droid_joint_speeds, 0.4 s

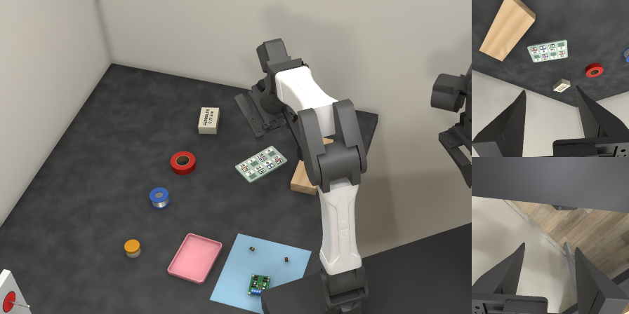R joints 43 12 108 66 88 43, 225 -95 911, -10 -4 -99, 0 100 -4, 75. L joints 3 12 98 40 97 13, 471 288 960, 51 9 -86, -19 98 -1, 75. Camera -657 665 2192, 65 -17 -74, -32 -95 -7

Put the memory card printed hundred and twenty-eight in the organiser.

[0.00, 0.00, 0.00, 0.00, 0.00, 0.00, 0.00, -0.02, -0.42, 0.15, 0.70, -0.13, -0.21, 0.00]
